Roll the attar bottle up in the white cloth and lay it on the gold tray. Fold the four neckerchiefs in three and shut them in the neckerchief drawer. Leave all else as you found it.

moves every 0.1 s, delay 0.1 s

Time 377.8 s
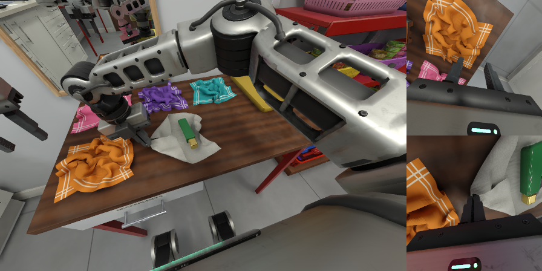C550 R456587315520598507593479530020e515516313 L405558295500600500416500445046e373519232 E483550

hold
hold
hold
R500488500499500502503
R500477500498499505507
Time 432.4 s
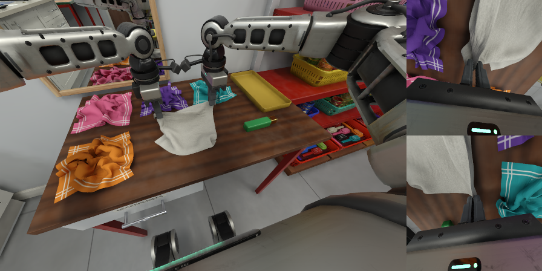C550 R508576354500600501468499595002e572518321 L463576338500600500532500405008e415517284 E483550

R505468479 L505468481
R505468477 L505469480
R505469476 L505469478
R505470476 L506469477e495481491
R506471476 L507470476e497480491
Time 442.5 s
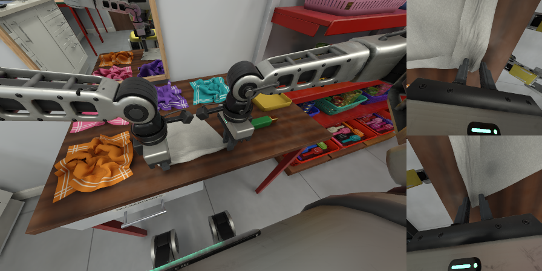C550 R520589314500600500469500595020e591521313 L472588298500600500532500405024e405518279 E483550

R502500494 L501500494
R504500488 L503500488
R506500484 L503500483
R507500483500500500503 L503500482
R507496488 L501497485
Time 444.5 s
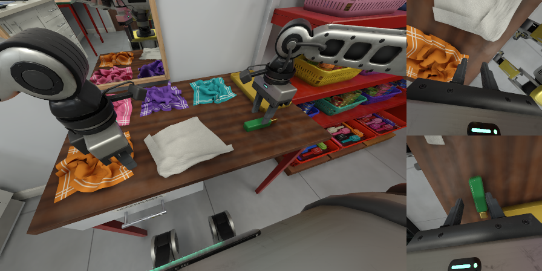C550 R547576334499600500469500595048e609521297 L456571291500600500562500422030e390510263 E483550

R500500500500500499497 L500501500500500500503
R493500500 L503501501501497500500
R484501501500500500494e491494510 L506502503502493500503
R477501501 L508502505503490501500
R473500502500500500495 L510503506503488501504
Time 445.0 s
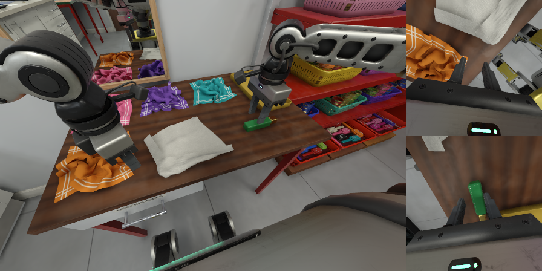C550 R543576334500600500469500595041e607520300 L458572292499600502567502426036e391510264 E483550

R471501502 L511503506504487500500e511494509
R469501502500500500495 L512503507505486500504
R467501502 L512503507505485500500
R466500502500500501495 L513503508505484500504
R466500501 L512504507505484500500
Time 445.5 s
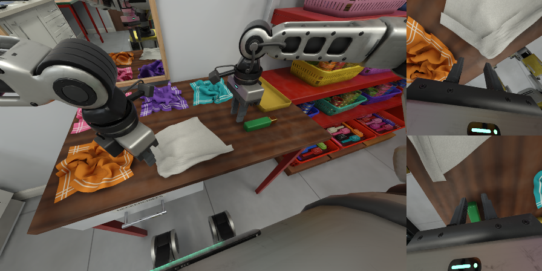C550 R524577336500600500469500595026e592518312 L464573295497599510585508449048e398507270 E483550

R466501501500500500496 L512504507505484500500
R466502501e471495514 L512504507505484499500
R467501500500500500496 L512504507506484499500
R468501500 L510505507506485498500
R469502499501500501497 L509505507505485498500
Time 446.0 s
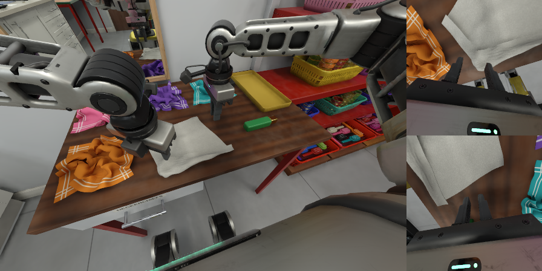C550 R507577336501600499469501595018e576516319 L471575299494598519597511477048e405506276 E483550

R469503498 L509506507505484498500e513498508
R467504498500500500496 L510506507506483498500
R465505498 L510507508506483497500
R465506497 L509509508506483497500
R467507496 L508509507506483496500
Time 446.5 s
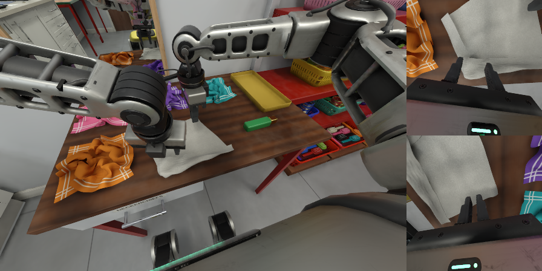C550 R491579335501600500469501595011e563517323 L475579303491596526600508505048e410506279 E483550

R469508496500500501497 L508508507506484496500
R474509497 L506509506505486497500
R480509498 L505509505504489498500
R487510499 L503509503503493498500
R494510500 L502509501
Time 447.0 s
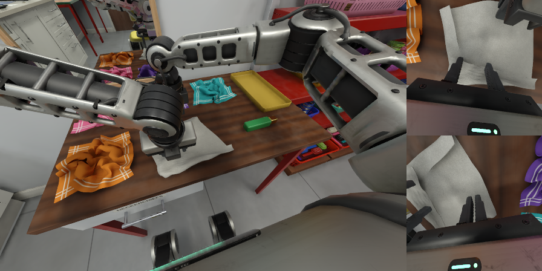C550 R476584333500600499469501595006e547520324 L479584306489594532595500531048e416510283 E483550

R498511500 L501510500
R500513500 L500510500
R500513500 L499510500
R501511500 L500509500e504503502
R500507500 L500506500
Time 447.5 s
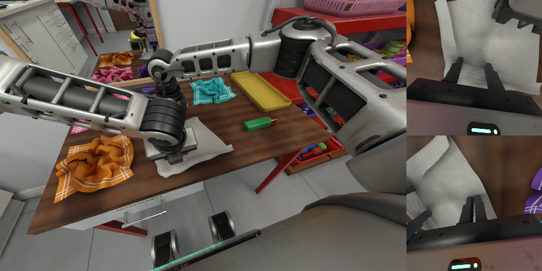C550 R476590333500600500469500595006e547523324 L479589306489594532595500531048e417513284 E483550

hold
R500503500
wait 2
R498503503 L501501498
R496503507 L501501495
R495503510 L501501492
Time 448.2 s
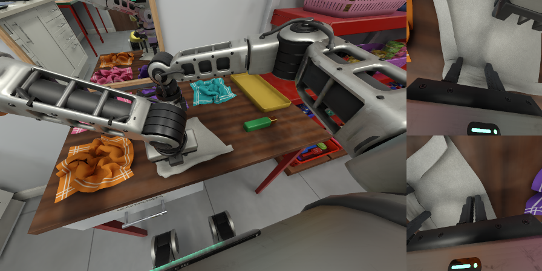C550 R475591334500600500469500595006e546524324 L479590306489594532595500531048e417513285 E483550

R495503511 L502501490
R494503513 L502502489
R494503514 L502502489
R494503514 L502502489
R494503514 L502502489
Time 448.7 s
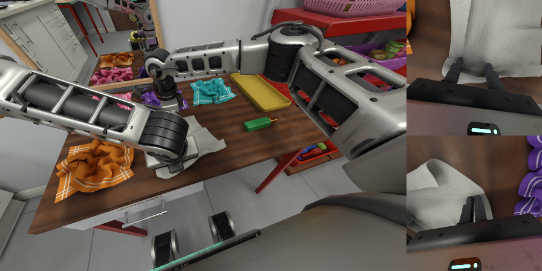C550 R472591340500600499469501595005e542525324 L480590301489594533595500531048e418513285 E483550

R494503514 L502502489
R495503514 L502502489499500500503
R495503512 L502502490499500500503
R496503510 L501502491499499500497
R498503507
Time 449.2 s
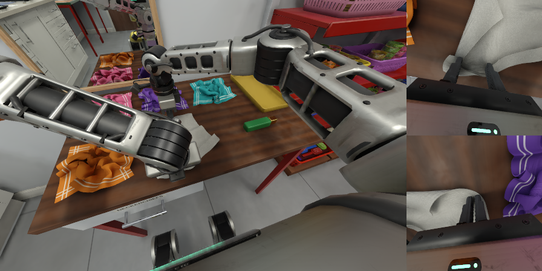C550 R469591346500600499469501595006e537526323 L481590297489594533595500531048e419513286 E483550

L500502497499500499500
R500503503501500500500
hold
hold
L500502497499500500503
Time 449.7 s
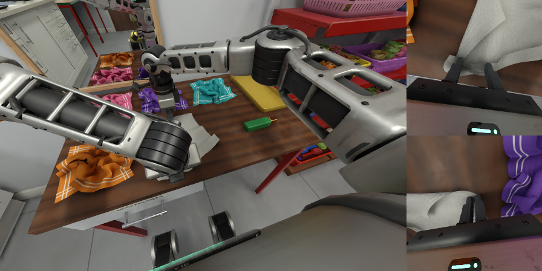C550 R469591346500600499469501595006e536526323 L481590296489594534595500531048e419513286 E483550

hold
L500502498
hold
hold
hold
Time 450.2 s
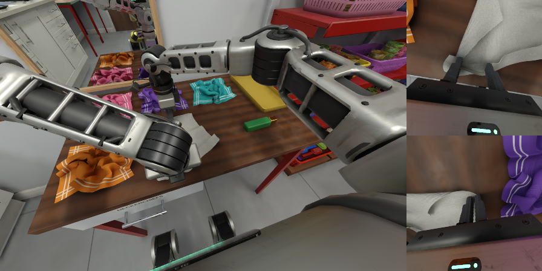C550 R469591346500600499469501595006e536526323 L481590296489594534595500531050e420513286 E483550

L500502498499499499497
hold
hold
hold
hold
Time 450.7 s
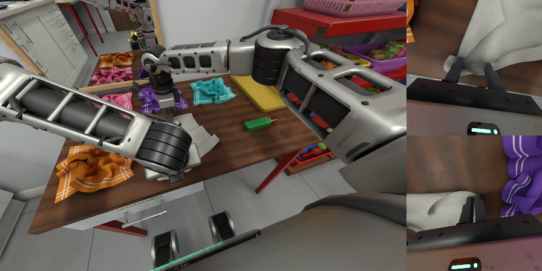C550 R469591346500600499469501595006e536526323 L481590296489594534595500531047e420513286 E483550

hold
R501490502 L500491499496500499503
R502477501 L499480500493500498500e490486492
R503472499e506483500 L498475503493500497500e487485490
R506476498500500500504 L497478502493501497500e487491491
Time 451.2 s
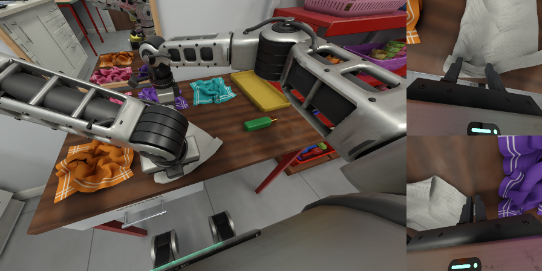C550 R469584347500600500469500595006e537523323 L481584296491596528595500531050e418510284 E483550

R514483500 L492483501493503498500
R522487501500500500507 L487486500493505499500
R530490503 L480488498493508500500
R537491504500500500509 L474489496493511500500
R543492505 L470490494493513500500
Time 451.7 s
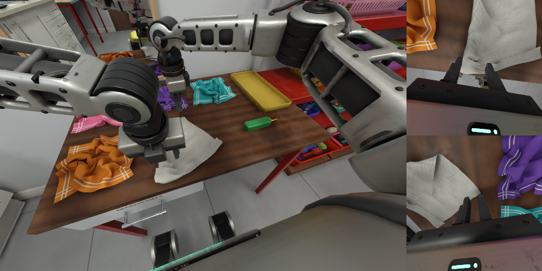C550 R483576347500600500469500595026e551517323 L472575296496599515598501519050e404508276 E483550

R547493505500500500509 L468491493494514500500
R548493506 L466492493494515500500
R548494506499500499508 L466492493494515500500
R546495506 L467493493495514500500
R543496505500500500505 L470494493495513500500
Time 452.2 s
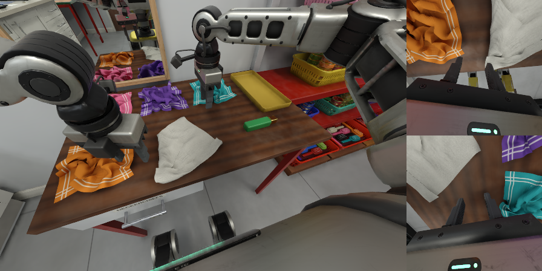C550 R505573350500600500469500595043e569516321 L456571292499600506600501495050e391509265 E483550

R536496504 L475495494496511500500
R529496503e521497491 L480495496497509499500
R516497502 L488497498498505500500
R506499501 L495499499499502500500
hold
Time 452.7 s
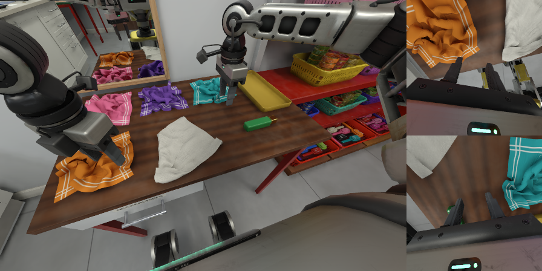C550 R520571351499600500469500595048e583515316 L446568290500600500598500480050e383512254 E483550

hold
R499501497500502500500 L503501504500504501500e503497505
R499501495500504500500 L504501509500509501500e505496508
R499501494500505500500 L505501511500512500500
R499501493500505500500 L505501511500514500500
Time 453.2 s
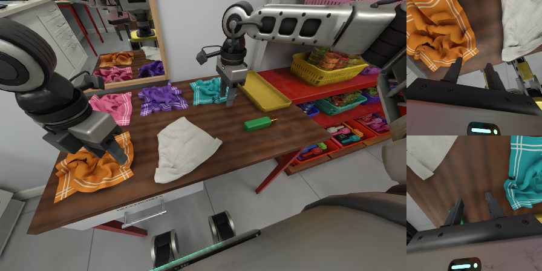C550 R520571350500600500472500596048e584515316 L447569292500600500596500471050e384511256 E483550

R499501492500506500500 L506501512500515500500
R500501492500506500500 L506501513500515500500
R499501491499507500500 L507501514500516500500
R499501490499507500500 L507501514500517500500
R499502490500507500500 L507501515500517500500
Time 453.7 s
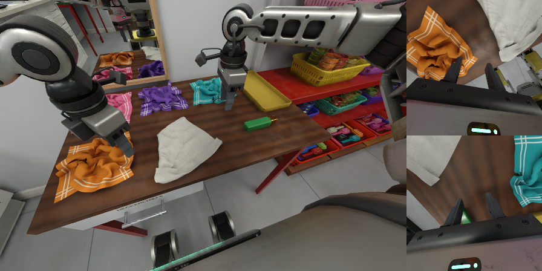C550 R519572346500600500484500599048e585515316 L450569299500600500584500445050e388512261 E483550

R499502490500507500500 L507501515500518500500
R499502490500507500500 L507501515500518500500
R498501490500508500500 L508502515501518500500
R498501490500508500500 L508502516501518500500e511499511
R498502490500508500500 L508502516500518500500
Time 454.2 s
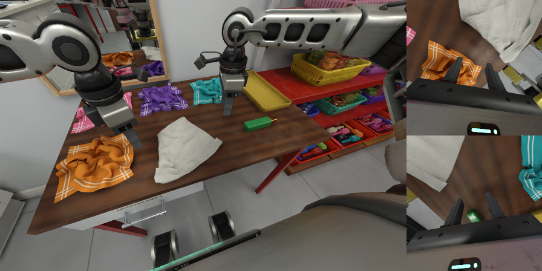C550 R519573340500600500497500600048e586515315 L454570307500600500561500421050e393514268 E483550

R499502490500507500500 L508501515500518500500
R498502490500507500500 L508502515500518500500
R498502490500507500500 L508502515500518500500
R497502490499508500500 L508502515500517500500
R497502490499508500500 L509502515500517500500
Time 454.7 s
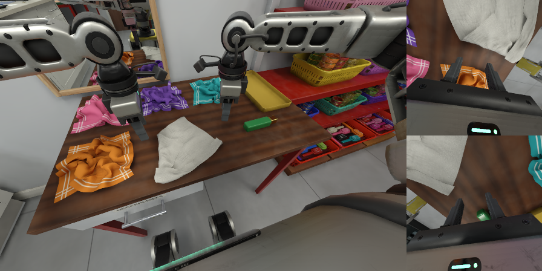C550 R518574335500600500511500599048e587515315 L458571315500600499532500405050e399515274 E483550

R496502489500507500500 L510503516501517500500
R495502488500507500500 L510503517501518500500
R494502488500508500500 L511503518500519500500
R494503488500509500500 L512503519500519500500
R494503487500508500500 L513504520500519500500e519500511
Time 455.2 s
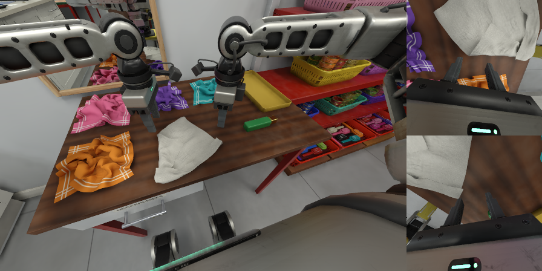C550 R515575329500600500526500597048e586515315 L464572324500600500499500400050e406517279 E483550

R493503486500508500500 L513504520500519499500
R493503487500508500500e494496502 L512504519500519500500
R493503488500508500500 L512505518501519500500
R493503487500508500500 L512505518501519500500
R493504488500508500500 L512505517500518500500
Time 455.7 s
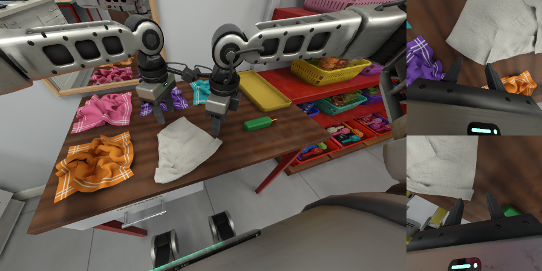C550 R511576322500600500540500592048e583514316 L471575334500600500464500407050e417518285 E483550

R494505489500508500500 L511505516500517500500
R494505490500508501500 L509506514500516500500
R494504491499507500500 L508507513501515500500
R496505493499507500500 L507507511501514500500
R497506494500507500500 L506507509500512500500
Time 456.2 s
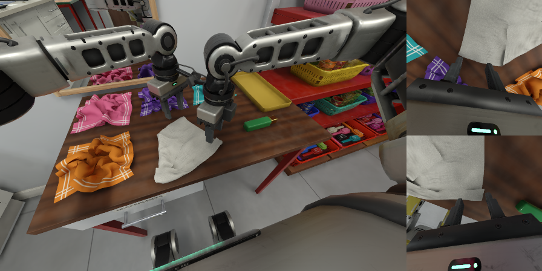C550 R508579317500600500553500585048e580514318 L476578342500600500438500421050e426522289 E483550

R498506496500506500500 L504507506500511500500
R498506497500505500500 L503509503500509500500
R499509499500505500500 L501511502500507500500
R500512500500504500500 L500514501500506500500
R500514500500504500500 L500515500501505500500
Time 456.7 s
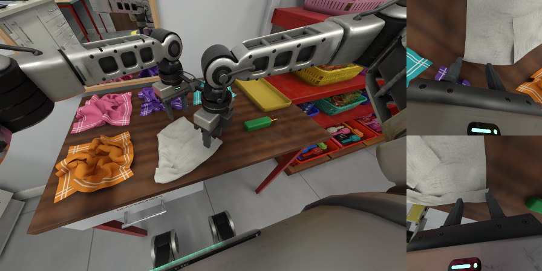C550 R507583315500600500561500579048e578515318 L477583345500600500425499433050e431525290 E483550

R500513500500503500500 L500514499501504500500
R500508500500502500500 L500508500500503500500
hold
hold
hold
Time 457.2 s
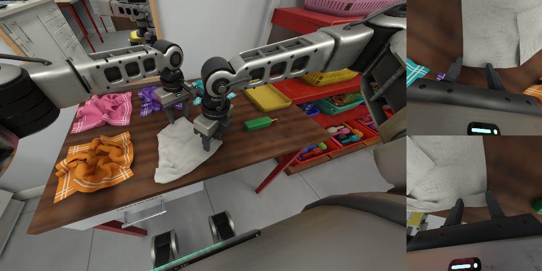C550 R507587315500600500564500576048e578518319 L477587345500600500422500438050e431528290 E483550

R500502498 L499502500
R500505497 L499504499e498498500
R501507495 L499506499
R501507495 L498506499
R501506496 L498507499
R500505496 L499505499500500500497
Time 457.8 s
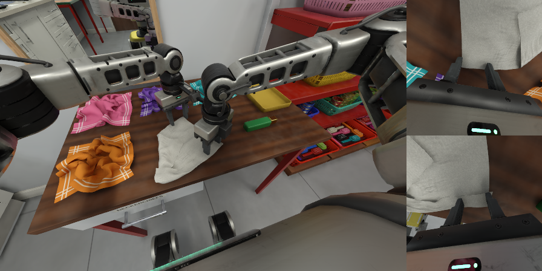C550 R508590313500600500564500577048e578519319 L477590344500600500422500438050e430528290 E483550

R500503497 L500503499
hold
hold
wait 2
R501502500500500500493 L499502500500500500494
hold
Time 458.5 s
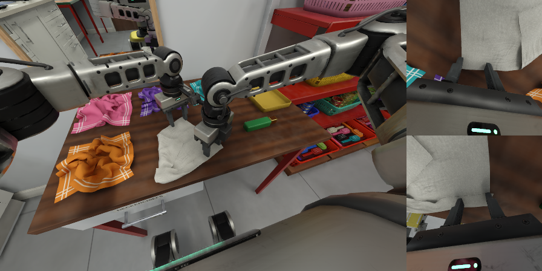C550 R507591312500600500564500577048e577520320 L477591344500600500422500438047e430529290 E483550

hold
L500502500
R500502499499500500496 L500502500500500500496
hold
hold
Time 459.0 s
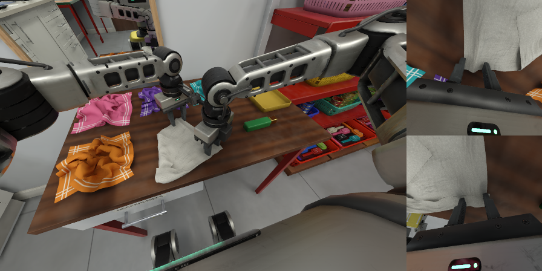C550 R507591312500600500564500577037e578520319 L477591344500600500422500438038e429529290 E483550

hold
R501502500500500500495 L500502500500499500494
hold
hold
hold
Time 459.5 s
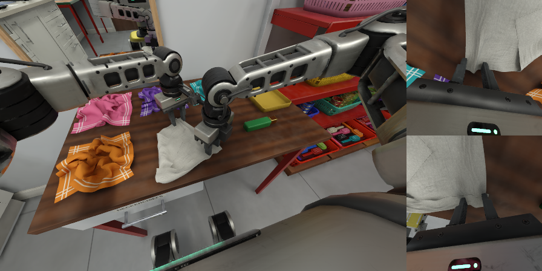C550 R508591312500600501564500577033e578520319 L477591344500600501422500437032e429529290 E483550

R500502500499500500495 L500502500499500500496
hold
hold
hold
R501502500500500500494 L500502500500500500495
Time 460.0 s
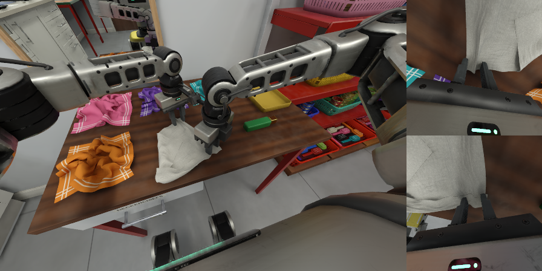C550 R507591312500600500564500577028e578520319 L477591344500600500422500437028e430529290 E483550

hold
hold
hold
R500503499499500499496 L500502500500500500495
hold
hold
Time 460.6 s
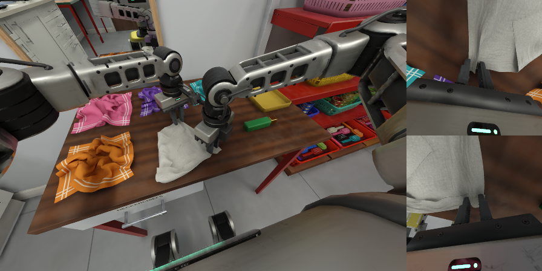C550 R508591312500600500564500577019e578520319 L477591344500600500422500437018e429529290 E483550

hold
R500502500500500500494 L500502500500500500495
hold
hold
hold
R501503500499500500496 L500502500500500500496
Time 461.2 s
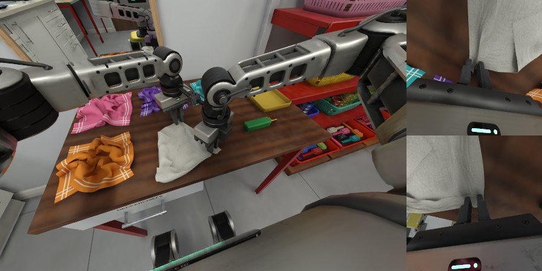C550 R507591312500600500564500577013e577520320 L477591344500600500422500437014e429529290 E483550

hold
hold
hold
R500502499500500500497 L500502501500500500497
hold
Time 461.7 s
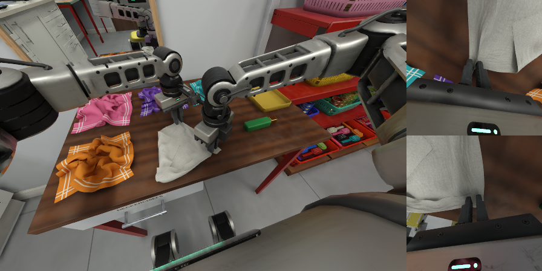C550 R508591312500600500564500577004e578520319 L477591344500600500422500437004e429529290 E483550

R500503500500500500504 L500502500500500500503
hold
R501502500499500500495 L500502500500500500495
hold
hold
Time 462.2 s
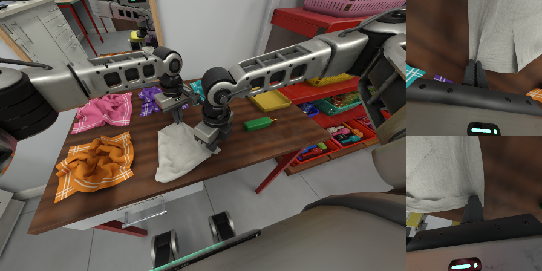C550 R508591312500600500564500577000e578520319 L477591344500600501422500437002e429529290 E483550

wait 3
R500497500
R500492499500500500531
R498493498
R497497496500500500540
R495499495500500500540e494496502
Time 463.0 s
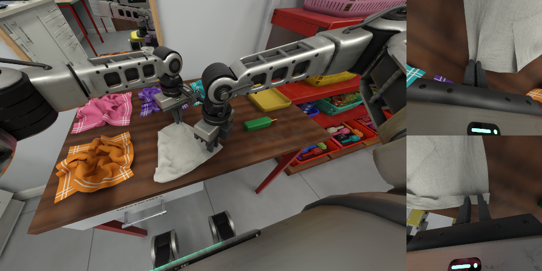C550 R507588312500600500564500577030e578519319 L477591344500600500422500437002e429529290 E483550

R495500495e494497502
R497500496e496499501
R499501498e498499500
hold
R500500501
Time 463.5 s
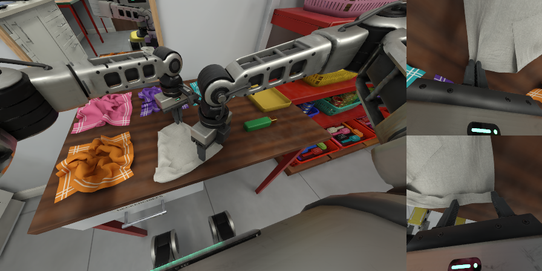C550 R506588310500600500564500577070e575518320 L477591344500600500422500437002e429529290 E483550

hold
R500503500
R499507498
R499509498
R499507498
